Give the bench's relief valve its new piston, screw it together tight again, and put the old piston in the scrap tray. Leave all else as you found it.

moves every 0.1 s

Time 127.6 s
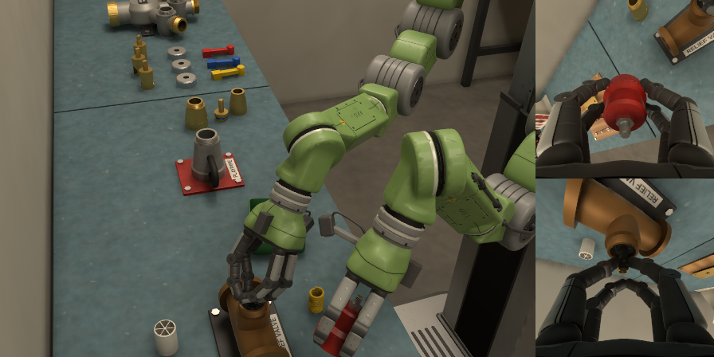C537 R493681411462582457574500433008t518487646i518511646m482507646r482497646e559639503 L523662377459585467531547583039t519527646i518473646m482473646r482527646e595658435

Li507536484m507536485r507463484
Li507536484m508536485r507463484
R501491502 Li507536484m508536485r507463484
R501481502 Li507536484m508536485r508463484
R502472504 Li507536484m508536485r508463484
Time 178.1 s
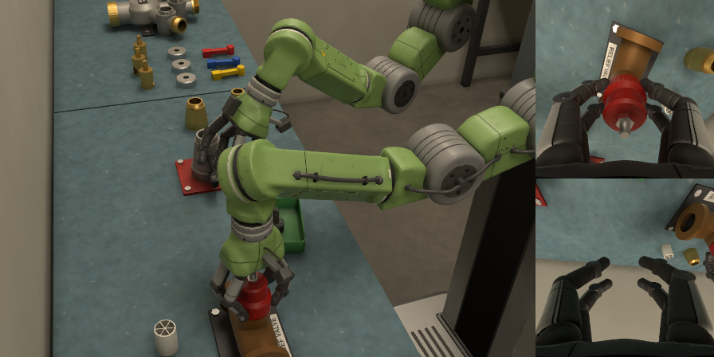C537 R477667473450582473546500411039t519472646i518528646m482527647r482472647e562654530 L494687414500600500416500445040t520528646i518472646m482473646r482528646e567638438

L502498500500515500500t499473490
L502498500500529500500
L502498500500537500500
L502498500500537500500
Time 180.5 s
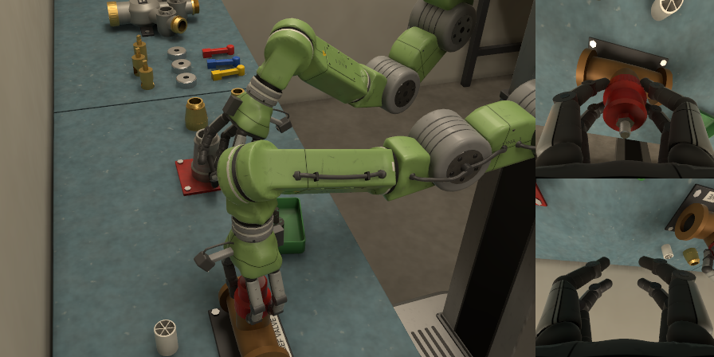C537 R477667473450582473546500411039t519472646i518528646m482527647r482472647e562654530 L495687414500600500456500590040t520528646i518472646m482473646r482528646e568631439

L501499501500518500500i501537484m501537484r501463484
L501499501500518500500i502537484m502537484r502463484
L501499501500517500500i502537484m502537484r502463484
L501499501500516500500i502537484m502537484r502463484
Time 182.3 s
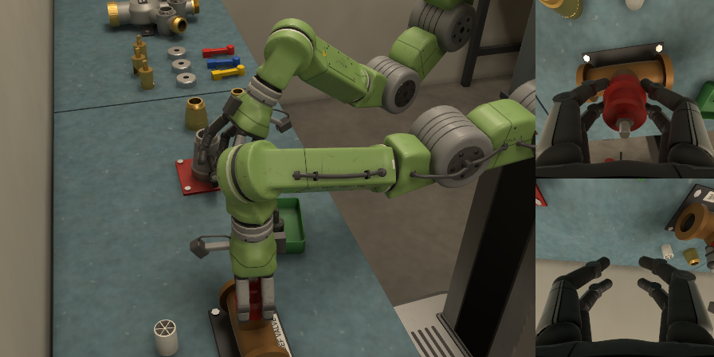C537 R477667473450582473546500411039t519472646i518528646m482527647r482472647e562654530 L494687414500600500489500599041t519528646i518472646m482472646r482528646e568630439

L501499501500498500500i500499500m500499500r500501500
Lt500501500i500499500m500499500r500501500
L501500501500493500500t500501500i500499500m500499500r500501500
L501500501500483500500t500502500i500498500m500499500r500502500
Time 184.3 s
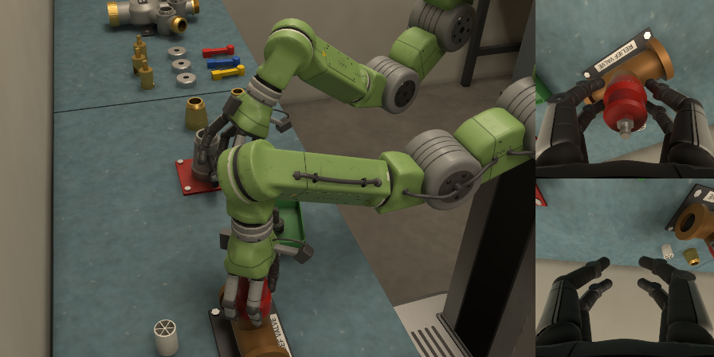C537 R477667473450582473546500411039t519472646i518528646m482527647r482472647e562654530 L495688414500600500478500402053t519534646i518465646m482466646r482534646e566640438

L501499501500470500500m500505500
L501499501500486500500t500496500i500504500m500505500r500496500
Lt500496500i500504500m500505500r500500501
L501499501500500500500t500499500i500504500m500505500
Lt500501500i500504500m500499500r500501500
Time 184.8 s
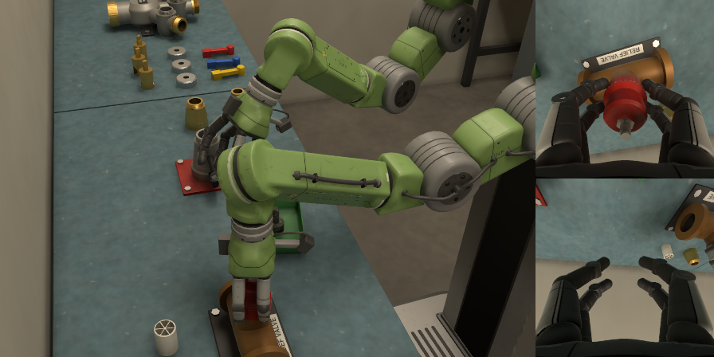C537 R477667473450582473546500411039t519472646i518528646m482527647r482472647e562654530 L494688414500600500497500400045t518531646i518470646m482471647r482532647e566641438

Lt500495499i500507499m500508498r500491498
Lt500483496i500521494m500522493r500475493
L501499500t500473491i500533487m500535486r500463486
Lt500472489i500536484m500538483r500461483
Lt500473490i500536484
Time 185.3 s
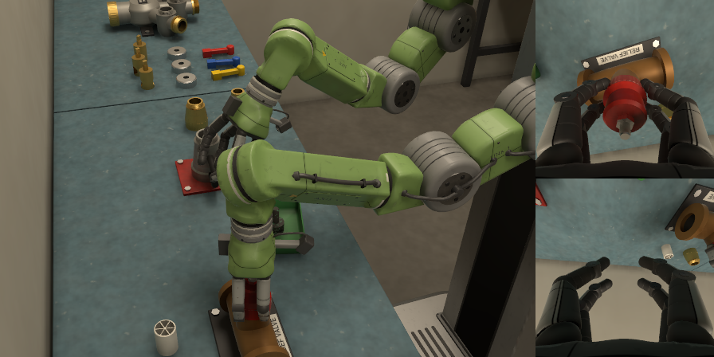C537 R477667473450582473546500411039t519472646i518528646m482527647r482472647e562654530 L494688414500600500497500400039t519528646i518473646m482473646r482528646e566641438

L502498501500501500500t500474490r500463484
L502498501500507500500
L502499501500513500500
L502499501500517500500
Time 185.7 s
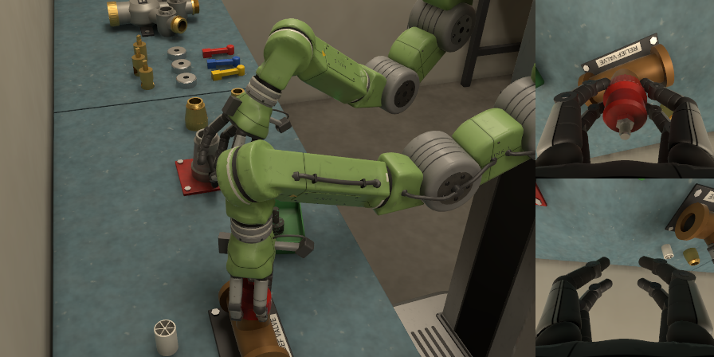C537 R477667473450582473546500411039t519472646i518528646m482527647r482472647e562654530 L494688414500600500485500401039t519528646i518473646m482473646r482528646e566641438

L502499501500518500500
L502499501500518500500
L502499501500518501500
L502499501500518501500
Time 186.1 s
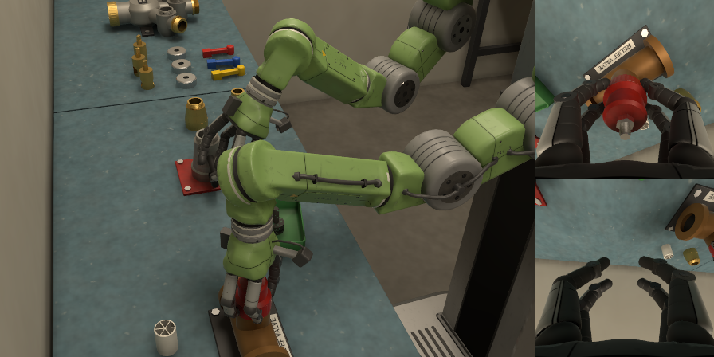C537 R477667473450582473546500411039t519472646i518528646m482527647r482472647e562654530 L494688414500600500461500408039t520528646i518473646m482473646r482528646e566640438

L502499501500518500500
L502499501500518500500
L502499501500518500500
L502499501500517500500
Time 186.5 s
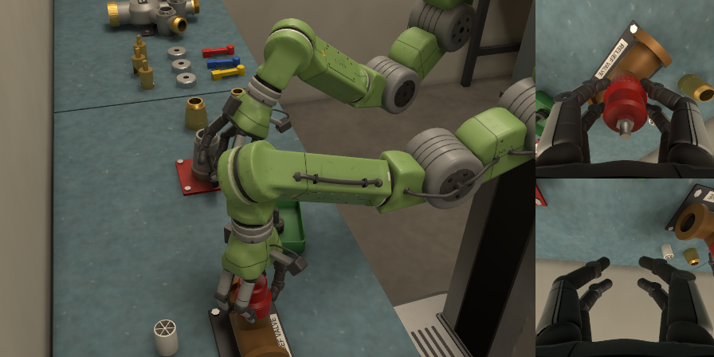C537 R477667473450582473546500411039t519472646i518528646m482527647r482472647e562654530 L494688414500600500439500421039t520528646i518473646m482473646r482528646e567639438

L502499501499517500500
L502499501500518500500
L502499501500518500500
L502499501500518500500
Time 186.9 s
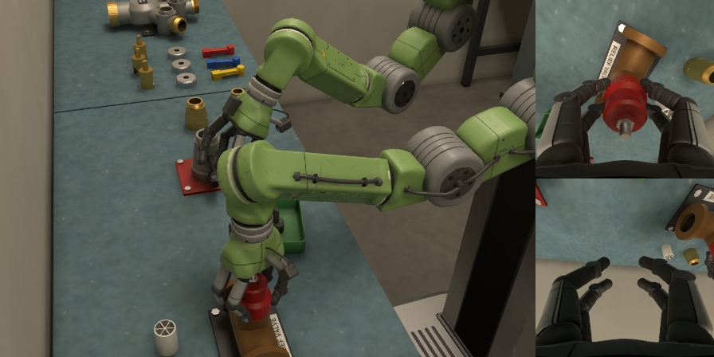C537 R477667473450582473546500411039t519472646i518528646m482527647r482472647e562654530 L494688414500600500422500438039t520528646i518473646m482473646r482528646e567639438

L502499501500518500500
L502499501500518500500
L502499501500518500500
L502499501500517500500t498474490i501536484m501537483r501463484
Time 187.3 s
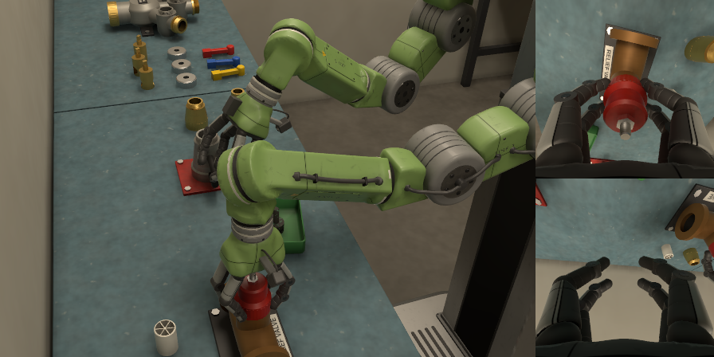C537 R477667473450582473546500411039t519472646i518528646m482527647r482472647e562654530 L494688414500600500408500460039t520528646i518473646m482473646r482528646e567638438

L502499501500517500500i501536484m501537483r501463484
L502499501500518500500i501536484m501537483r501463484
L502499501500518500500i501536484m501537483r501463484
L502499501500518500500i501536484m501537483r501463484
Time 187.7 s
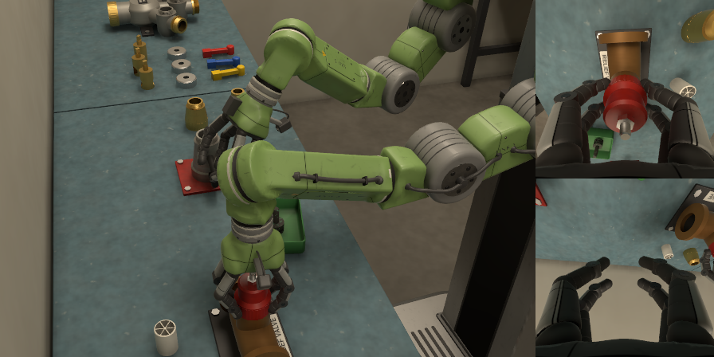C537 R477667473450582473546500411039t519472646i518528646m482527647r482472647e562654530 L495688414500600500401500483039t519528646i518473646m482473646r482528646e567637438

L502499501500518500500t499474490i501536484m501537483r501463484
L502499501500518500500i501536484m501537483r501463484
L502499501500517501500i502536483m501537483r502463484
L502499501500517501500i502536483m502537483r502463484
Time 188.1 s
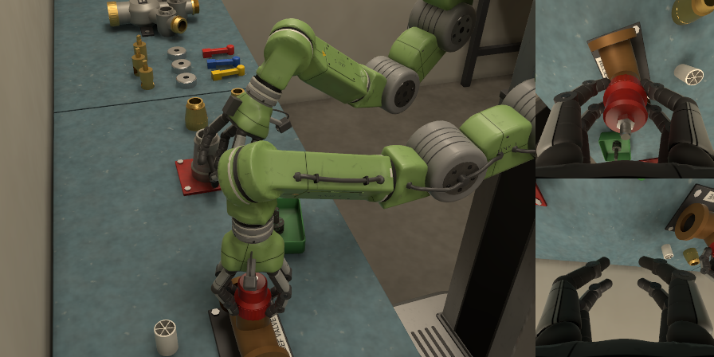C537 R477667473450582473546500411039t519472646i518528646m482527647r482472647e562654530 L495688414500600500400500508039t519528646i518473646m482473646r482528646e567636439

L502499501500518500500i502536484m502537483r502463484
L502499501500518500500i502536484m502537483r502463484
L502499501500518500500i502536484m502537484r502463484
L502499501500518500500i502536484m502537483r502463484
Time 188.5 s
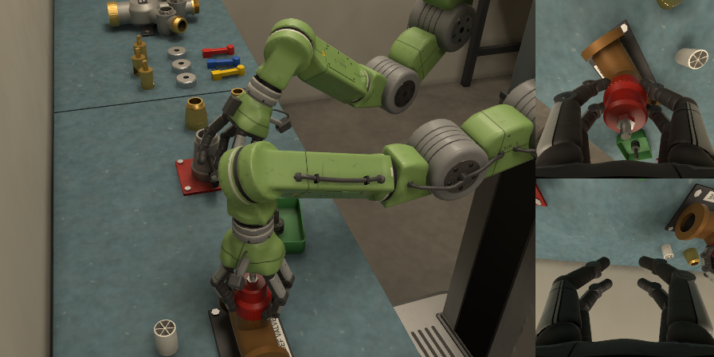C537 R477667473450582473546500411039t519472646i518528646m482527647r482472647e562654530 L495688414500600500404500530039t519528646i518473646m482473646r482528646e568636439

L502499501500518500500i502536484m502537483r502463484
L502499501500518500500i502536484m502537483r502463484
L502499501500517500500i502536484m502537484r502463484
L502499501500517500500i502536484m502537484r502463484
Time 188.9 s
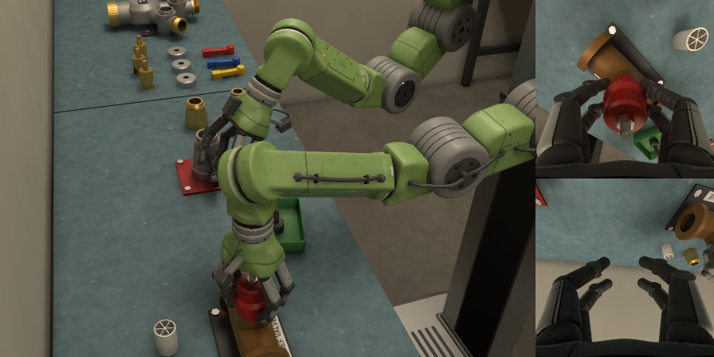C537 R477667473450582473546500411039t519472646i518528646m482527647r482472647e562654530 L495688414500600500416500555039t519528646i518473646m482473646r482528646e568635439

L502499501500518500500i502536484m502537483r502463484
L502499501500518500500i502536484m502537483r502463484
L502499501500518500500i502536484m502537484r502463484
L502499501500518500500i502536484m502537484r502463484
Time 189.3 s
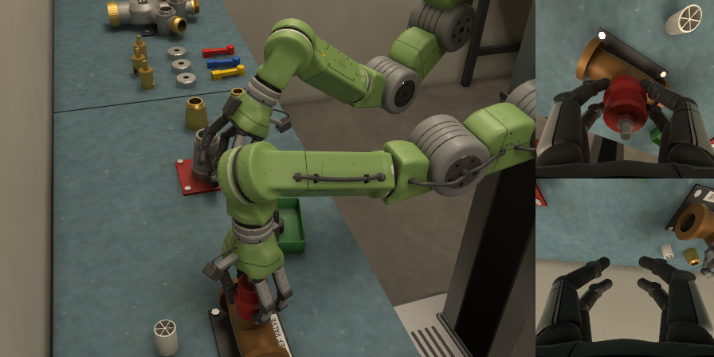C537 R477667473450582473546500411039t519472646i518528646m482527647r482472647e562654530 L494688414500600500433500574039t519528646i518473646m482473646r482528646e568634439

L502499501500517500500i502536484m502537484r502463484
L502499501500511500500i502536484m502537483r502463484
Li502536484m502537483r502463484
Li502536484m502537484r502463484
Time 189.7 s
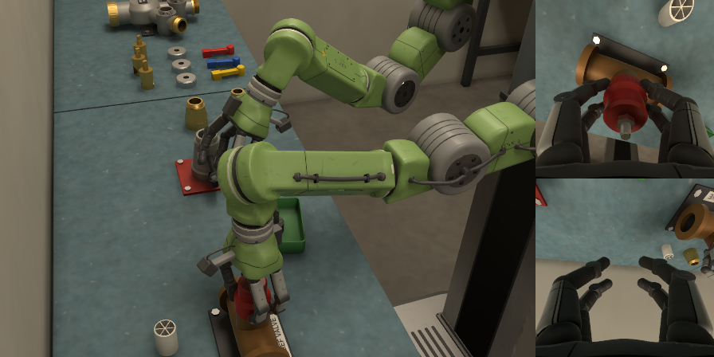C537 R477667473450582473546500411039t519472646i518528646m482527647r482472647e562654530 L494688414500600500443500582039t519528646i518473646m482473646r482528646e568633439

Li502536484m502537484r502463484
Lt499480493i502528489m502529489r502471489
L501499501500498500500t500493499i501510498m501510498r501490498
L501498501500497500500t500501500i500499500m500499500r500501500
Lt500501500r500501500
L501499501500497500500t500501500i500499500m500499500r500501500
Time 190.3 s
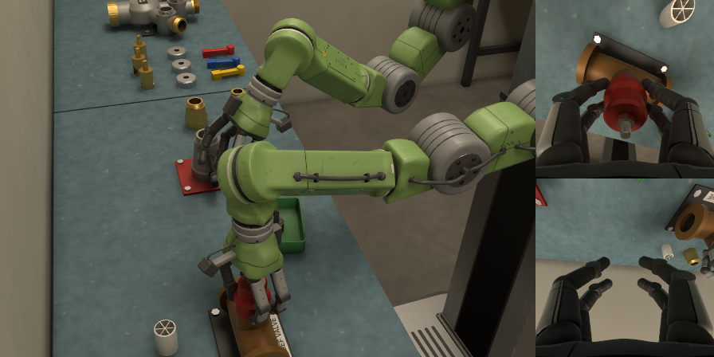C537 R477667473450582473546500411039t519472646i518528646m482527647r482472647e562654530 L495688414500600500441500581044t519530646i518471646m482471646r482531646e568633439

L501499501500489500500t500501500i500499500m500499500r500501500
L501499501500477500500t500505500i500494500m500494500r500505500
L501499501500464500500t499507500i500493500m500492500r500506500
L501499501500454500500t499505500i500493500m500494500
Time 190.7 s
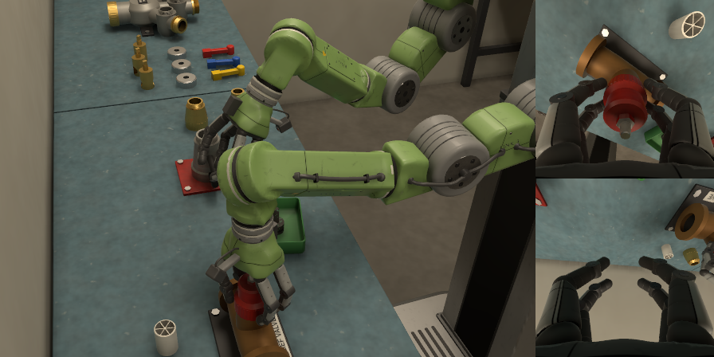C537 R477667473450582473546500411039t519472646i518528646m482527647r482472647e562654530 L495688414500600500420500560053t519535646i518466646m482466646r482534646e567634439

L501499501500450500500t500501500i500497500
L501499501500449500500r500501500
L501499500500449500500
L501499500500450500500
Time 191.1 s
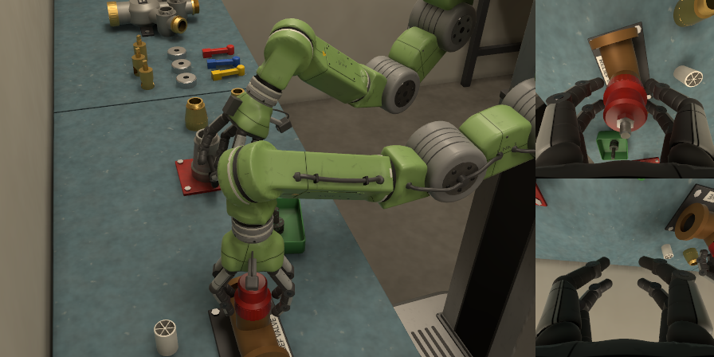C537 R477667473450582473546500411039t519472646i518528646m482527647r482472647e562654530 L495688414500600500400500492057t519536646i518463646m482463646r482537646e567637438

L501499500499449500500
L501499501500449500500
L501499501500449500500
L501499501500449500500
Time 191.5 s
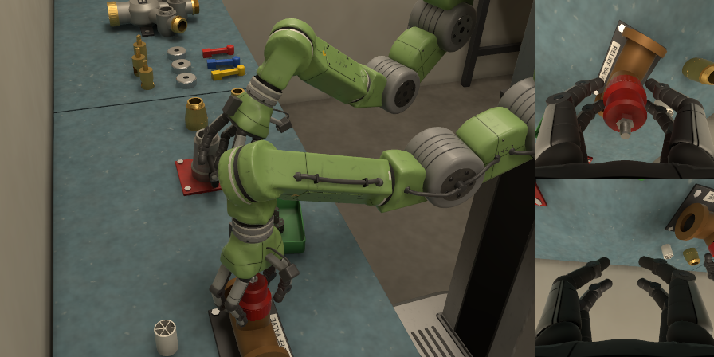C537 R477667473450582473546500411039t519472646i518528646m482527647r482472647e562654530 L495688414500600500430500429057t519536646i518463646m482463646r482537646e567639438

L501499501500449500500
L501499501500449500500
L501499500500450500500
L501499501500450500500t500498500i500502500m500503500r500497500
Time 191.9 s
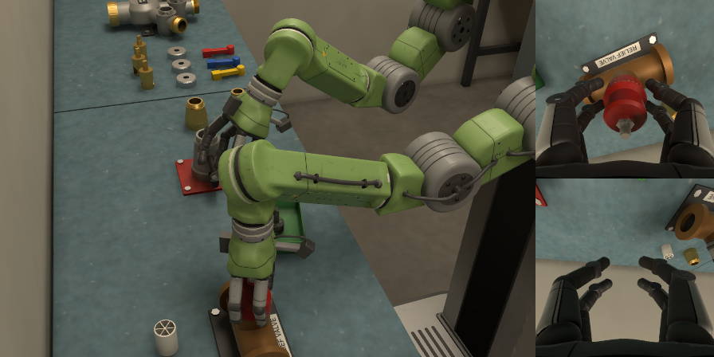C537 R477667473450582473546500411039t519472646i518528646m482527647r482472647e562654530 L494688414500600500494500400057t519536646i518463646m482463646r482537646e566642438

L501499501500455500500t500495500i500505500m500505500r500495500
L501500501500463500500
L501499500500478500500t500495500i500504500m500505500r500495500
L501499500t500496500i500505500m500505500r500495500
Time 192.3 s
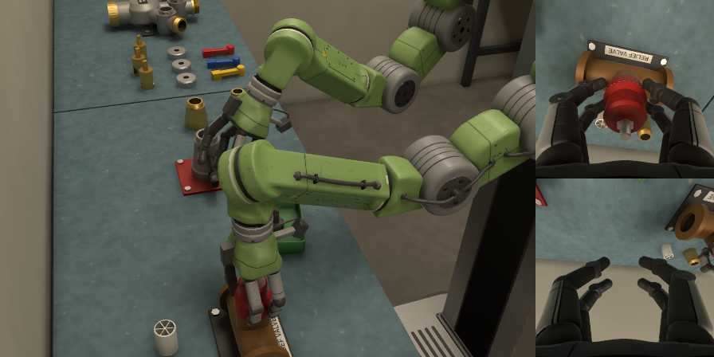C537 R477667473450582473546500411039t519472646i518528646m482527647r482472647e562654530 L494688414500600500545500410048t519531646i518467646m482468646r482532646e566643438

Lt500496500m500505500r500495500
L501499501t500501500i500504500m500499500r500499500
Lt499495499i500507499m500508498r500492498
Lt499484495i500522494m500524493r500477493
Lt500474490i500534486m500537485r500464485
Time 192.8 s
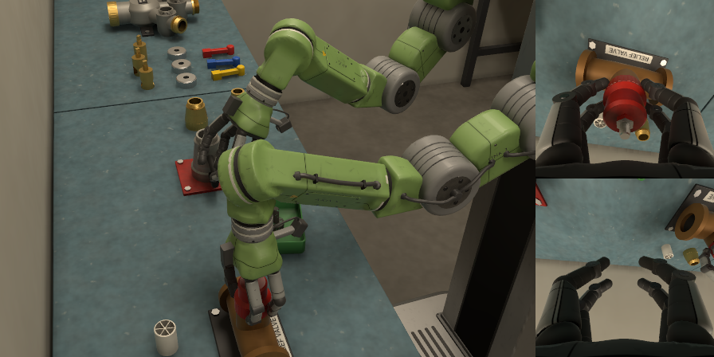C537 R477667473450582473546500411039t519472646i518528646m482527647r482472647e562654530 L494688414500600500545500411042t518529646i518471646m482471646r482529646e566643438

Lt500472489i500537484m500539483r500461483
L501498501500501500500
L501498501500507500500t499474490m500537484
L501498501500513500500
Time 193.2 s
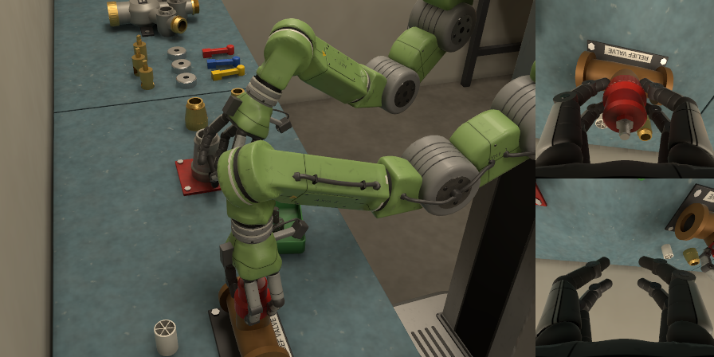C537 R477667473450582473546500411039t519472646i518528646m482527647r482472647e562654530 L494688414500600500540500408039t519527646i518472646m482472646r482528646e566643438

L501498501500517500500
L501498501500518500500
L501498501500518500500
L501498501500518500500
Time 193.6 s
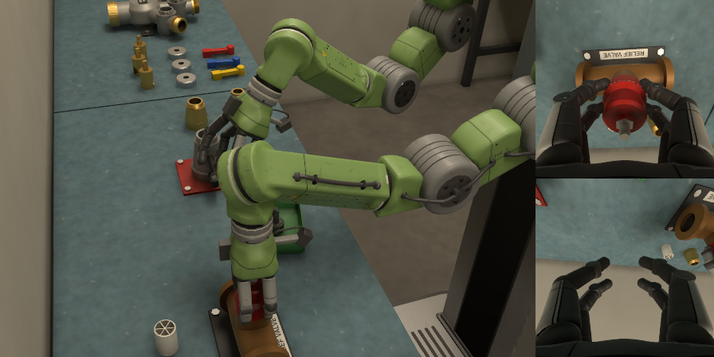C537 R477667473450582473546500411039t519472646i518528646m482527647r482472647e562654530 L494688414500600500516500401039t519527646i518472646m482472646r482528646e566642438

L502498501500518500500
L502498501500517500500
L501499501500517500500
L501499501500517500500
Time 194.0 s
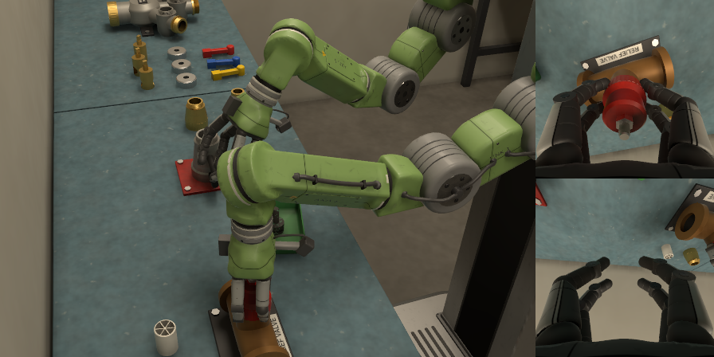C537 R477667473450582473546500411039t519472646i518528646m482527647r482472647e562654530 L494688414500600500494500400039t519527646i518472646m482472646r482528646e566641438

L502498501500518500500
L502499501500518500500
L501499501500518500500
L502498501500517500500
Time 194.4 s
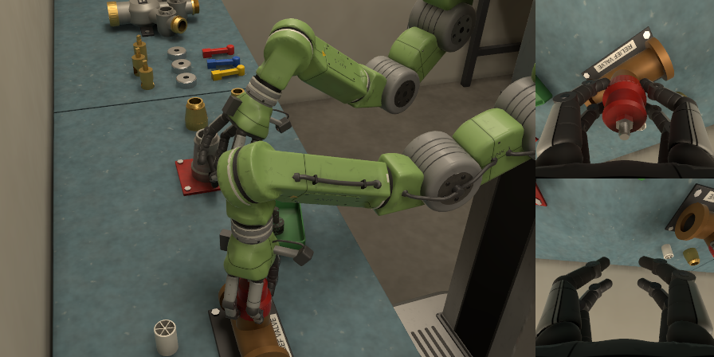C537 R477667473450582473546500411039t519472646i518528646m482527647r482472647e562654530 L494688414500600500469500405039t519527646i518472646m482472646r482528646e566641438

L502499501500517500500
L501499500500517500500
L502499501500518500500
L502499501500518500500
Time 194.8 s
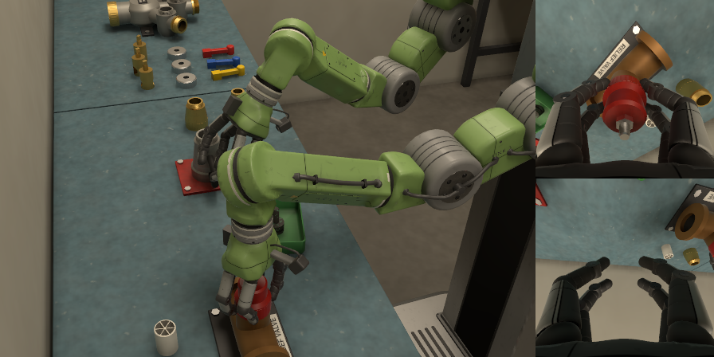C537 R477667473450582473546500411039t519472646i518528646m482527647r482472647e562654530 L494688414500600500444500417039t519527646i518472646m482472646r482528646e566640438

L502499500500517500500
L502499500500517500500
L502499500500518500500
L502499500500518500500
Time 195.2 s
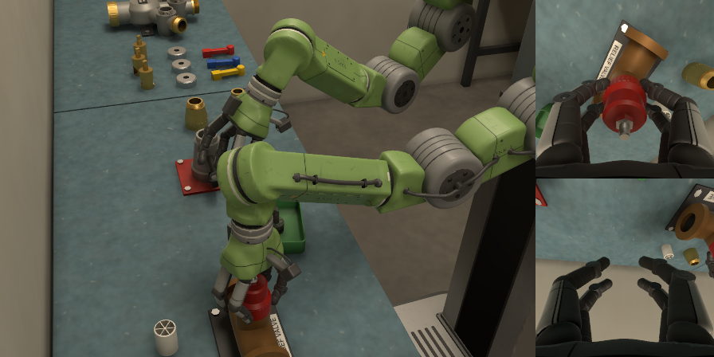C537 R477667473450582473546500411039t519472646i518528646m482527647r482472647e562654530 L494688414500600500426500433039t519527645i518472646m482472646r482528646e567639438

L502499500500518500500
L502499500500518500500
L501499500500518500500
L501499500500517500500
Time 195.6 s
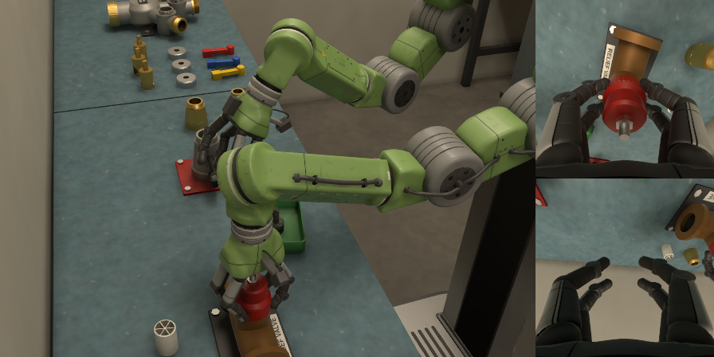C537 R477667473450582473546500411039t519472646i518528646m482527647r482472647e562654530 L494688414500600500412500453039t519527645i518472646m482472646r482528646e567639438

L502499500500514500500
L501499500500511500500
L501499501500509500500t499476491
L501499501500499500500
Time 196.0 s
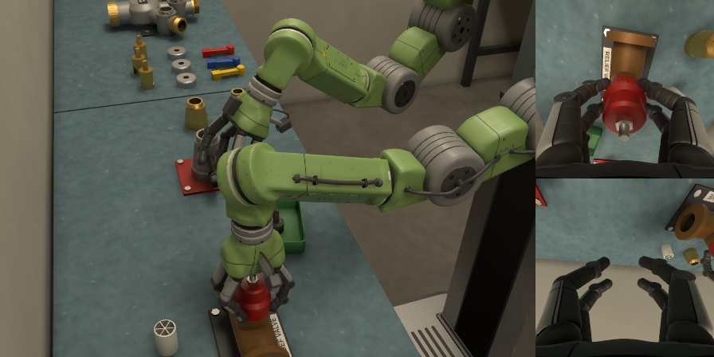C537 R477667473450582473546500411039t519472646i518528646m482527647r482472647e562654530 L494688413500600500407500463036t521525645i518473646m482472646r482529646e567638438

hold
hold
hold
hold
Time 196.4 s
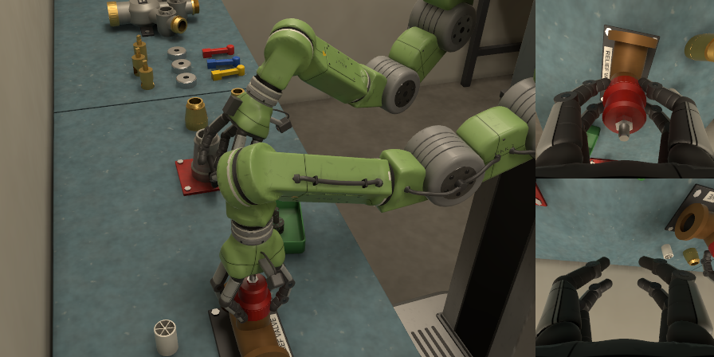C537 R477667473450582473546500411039t519472646i518528646m482527647r482472647e562654530 L494688413500600500409500459036t520525645i518473646m482472646r482529646e567638438

L501499501500503500500
L501499501500505500500
L501499501500507500500
L501499501500507500500t497477491i501536484m501537484r501461482
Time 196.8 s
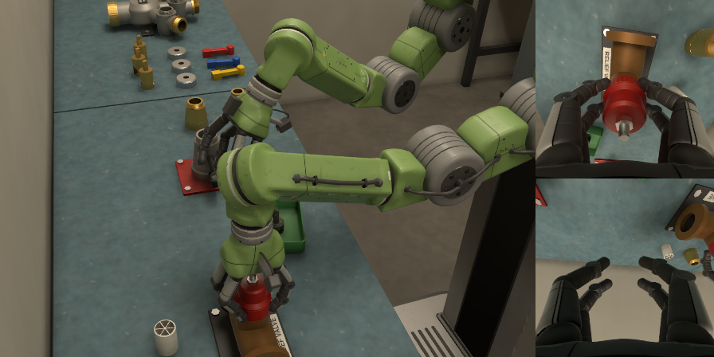C537 R477667473450582473546500411039t519472646i518528646m482527647r482472647e562654530 L494688413500600501406501465036t521525645i518473646m482472646r482529646e567638438

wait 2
Li501536484m501537484r501461482
Li501536484m501537484r501461482
L501499500i501536484m501537484r501461482
Li502536484m502537484r501461482
Li502536484m502537484r502461483
Li502536484m502537484r502461483
Li502536484m502537484r502461483
L501499500i502536484m502537484r502461482
Lt499488497i501519494m501520494r501479494
L501498500t501500500i500501500m500501500r500499500
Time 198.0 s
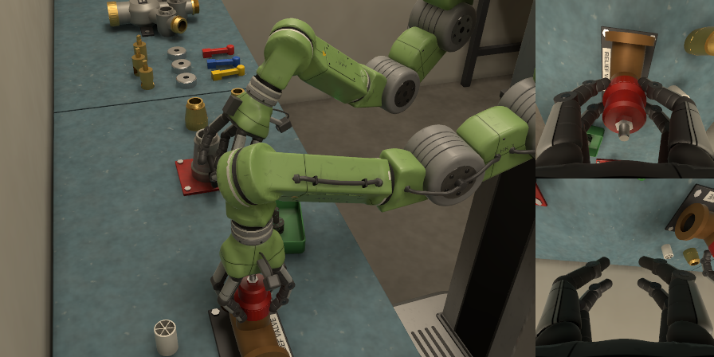C537 R477667473450582473546500411039t519472646i518528646m482527647r482472647e562654530 L494688413500600501406501466037t521525645i518473646m482472646r482529646e567638438

Lt500501500i500499500m500499500r500501500
L501498500t499501500i500499500m500499500r500501500
Lt499502500i500499500m500499500r500501500
Lt499502500i500498500m500499500r500501500
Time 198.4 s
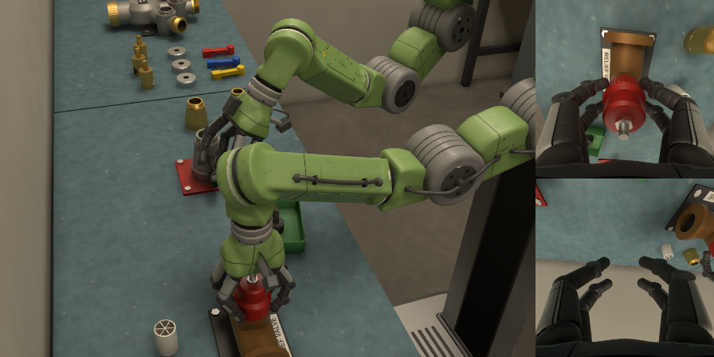C537 R477667473450582473546500411039t519472646i518528646m482527647r482472647e562654530 L494688413500600501405501468042t521528646i518470646m482468646r482532647e566638438

L501494501t499510500i500491500m500492500r500508500
L501486501t498516501i500486500m500485500r500515500
L501478501t498515501i500487500m500486500r500513500
L501471502m500492500r500507500
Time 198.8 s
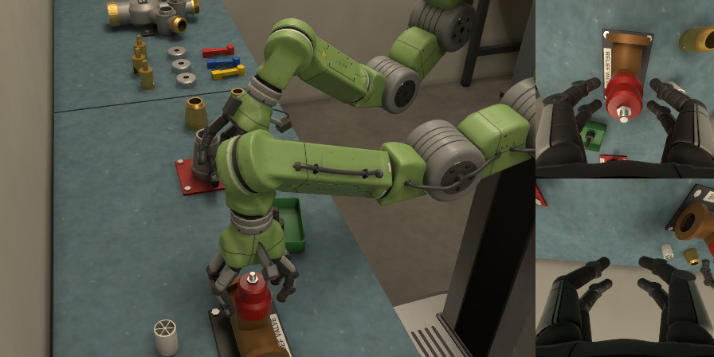C537 R477667473450582473546500411039t519472646i518528646m482527647r482472647e562654530 L494682413500600501405500468071t519544647i518457646m482455647r482545647e566636438

L502464501m500498500
L503458499499500501500
L511458493498498504500
Re499501499 L524464485496495508500e525494500
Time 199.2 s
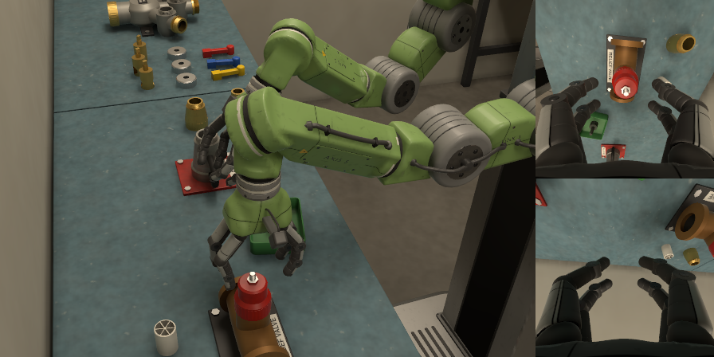C537 R477667473450582473546500411039t519472646i518528646m482527647r482472647e562654530 L497666412496600498406496466075t519545647i518455646m482454647r482545647e567629438

L534474477494492512500e538509501
L540486473493490514500e544521503
Re500497500 L542494471492489515500e544530504
L541497470492489515500
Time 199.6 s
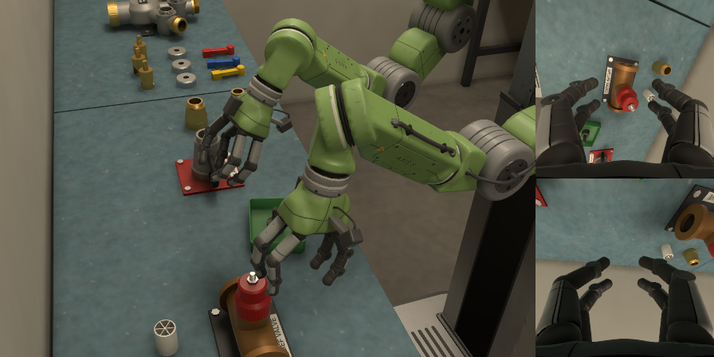C537 R477667473450582473546500411039t519472646i518528646m482527647r482472647e562655530 L512660400477596486415473455075t519546647i518455646m482454647r482545647e584636439

L538498472492490514500
L535499476493491512500
L528499481494493510500
L521499485496495508500
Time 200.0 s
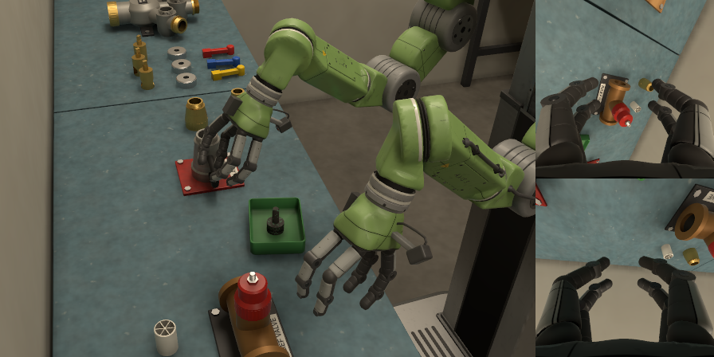C537 R477667473450582473546500411039t519472646i518528646m482527647r482472647e562654530 L525659390463589474426455450075t519546647i518455646m482454647r482545647e599647442

L513499491498497505500
L507499497
L502499500499499500500
hold
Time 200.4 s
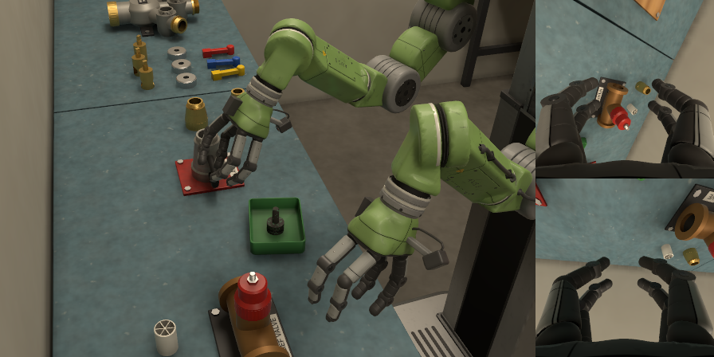C537 R477667473450582473546500411039t519472646i518528646m482527647r482472647e562654530 L527659388461588472429452449075t519546647i518455646m482454647r482545647e602649443

hold
hold
hold
hold
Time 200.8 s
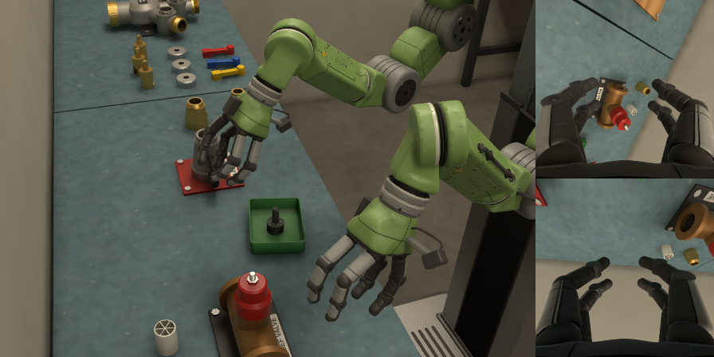C537 R477667473450582473546500411039t519472646i518528646m482527647r482472647e562654530 L527659388461588472429452449075t519546647i518455646m482454647r482545647e602649443

hold
hold
hold
hold
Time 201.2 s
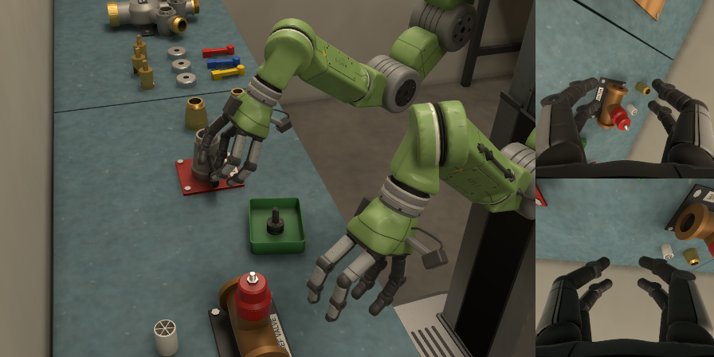C537 R477667473450582473546500411039t519472646i518528646m482527647r482472647e562654530 L527659388461588472429452449075t519546647i518455646m482454647r482545647e602649443

done
